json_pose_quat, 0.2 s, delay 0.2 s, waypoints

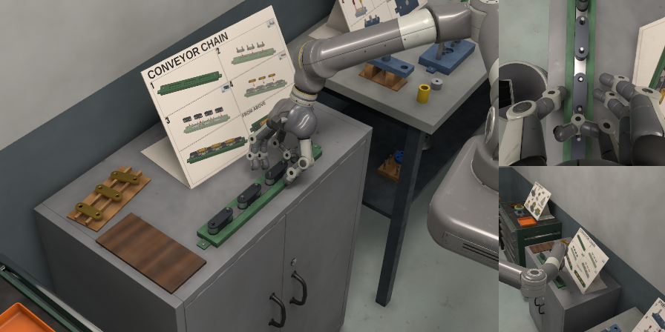R 563 6 42, 12 39 -91, 99 -15 6, 45, tips 0 -38 175, 30 39 178, 0 30 177, -30 -25 119. Base. Camera -52 1139 1210, 39 -63 -67, -85 -52 0
{"arm": {"position": [0.563, 0.006, 0.042], "rotation": [0.113, -0.737, -0.642, -0.177], "gripper": 0.045, "thumb": [0.000, -0.038, 0.175], "index": [0.030, 0.039, 0.178], "middle": [0.000, 0.030, 0.177], "ring": [-0.030, -0.025, 0.119]}, "base": [0.000, 0.000, 0.000]}

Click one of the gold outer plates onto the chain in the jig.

{"arm": {"position": [0.563, 0.006, 0.052], "gripper": 0.050, "thumb": [0.000, -0.042, 0.168], "index": [0.030, 0.107, 0.169], "middle": [0.000, 0.038, 0.166], "ring": [-0.030, 0.012, 0.170]}}
